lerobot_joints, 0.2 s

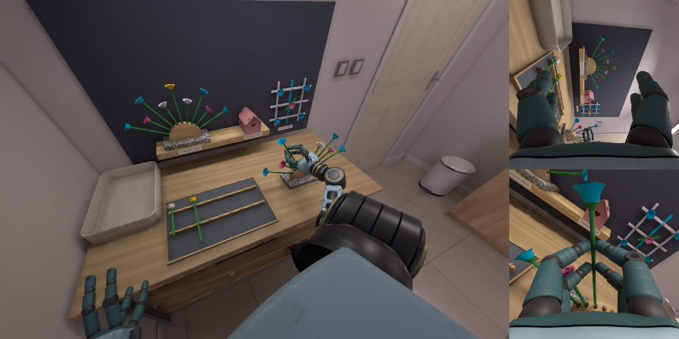R joints -5 1 67 111 74 -57 -4, 390 -589 207, 96 -24 -11, -15 -84 52, 3, tips 19 -11 131, 19 8 131, -19 9 131, -19 -10 131. L joints -31 31 -29 132 -98 -14 -71, 397 70 198, 89 -46 6, -2 8 100, 112, tips 19 66 131, 19 -66 131, -19 -66 131, -19 66 131. Torso joints 747. Base. Head -47 43. Camera 107 -61 652, 50 -53 -69, -73 -68 0
{"right_j1.pos": -5.4, "right_j2.pos": 0.5, "right_j3.pos": 67.2, "right_j4.pos": 110.5, "right_j5.pos": 74.0, "right_j6.pos": -56.6, "right_j7.pos": -3.9, "right_grip.pos": 3, "right_thumb_x.pos": 18.6, "right_thumb_y.pos": -11.2, "right_thumb_z.pos": 130.5, "right_index_x.pos": 18.6, "right_index_y.pos": 8.4, "right_index_z.pos": 131.0, "right_middle_x.pos": -18.6, "right_middle_y.pos": 9.0, "right_middle_z.pos": 130.8, "right_ring_x.pos": -18.6, "right_ring_y.pos": -10.3, "right_ring_z.pos": 130.7, "left_j1.pos": -31.0, "left_j2.pos": 31.2, "left_j3.pos": -28.5, "left_j4.pos": 131.8, "left_j5.pos": -97.9, "left_j6.pos": -13.6, "left_j7.pos": -70.5, "left_grip.pos": 100, "left_thumb_x.pos": 18.6, "left_thumb_y.pos": 66.1, "left_thumb_z.pos": 131.0, "left_index_x.pos": 18.6, "left_index_y.pos": -66.1, "left_index_z.pos": 131.0, "left_middle_x.pos": -18.6, "left_middle_y.pos": -66.1, "left_middle_z.pos": 131.0, "left_ring_x.pos": -18.6, "left_ring_y.pos": 66.1, "left_ring_z.pos": 131.0, "t1.pos": 746.5, "forward.pos": 0.0, "left.pos": 0.0, "turn_left.pos": 0.0, "pan.pos": -47.1, "tilt.pos": 43.2}

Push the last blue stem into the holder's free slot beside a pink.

{"right_j1.pos": -5.1, "right_j2.pos": 1.2, "right_j3.pos": 67.7, "right_j4.pos": 108.4, "right_j5.pos": 75.9, "right_j6.pos": -57.0, "right_j7.pos": -5.3, "right_grip.pos": 0, "right_thumb_x.pos": 18.6, "right_thumb_y.pos": -9.8, "right_thumb_z.pos": 130.0, "right_index_x.pos": 18.6, "right_index_y.pos": 5.6, "right_index_z.pos": 130.2, "right_middle_x.pos": -18.6, "right_middle_y.pos": 5.9, "right_middle_z.pos": 129.6, "right_ring_x.pos": -18.6, "right_ring_y.pos": -7.8, "right_ring_z.pos": 129.3, "left_j1.pos": -31.0, "left_j2.pos": 31.2, "left_j3.pos": -28.5, "left_j4.pos": 131.8, "left_j5.pos": -97.9, "left_j6.pos": -13.6, "left_j7.pos": -70.6, "left_grip.pos": 100, "left_thumb_x.pos": 18.6, "left_thumb_y.pos": 66.1, "left_thumb_z.pos": 131.0, "left_index_x.pos": 18.6, "left_index_y.pos": -66.1, "left_index_z.pos": 131.0, "left_middle_x.pos": -18.6, "left_middle_y.pos": -66.1, "left_middle_z.pos": 131.0, "left_ring_x.pos": -18.6, "left_ring_y.pos": 66.1, "left_ring_z.pos": 131.0, "t1.pos": 746.5, "forward.pos": -0.1, "left.pos": -0.2, "turn_left.pos": 0.0, "pan.pos": -47.0, "tilt.pos": 43.2}
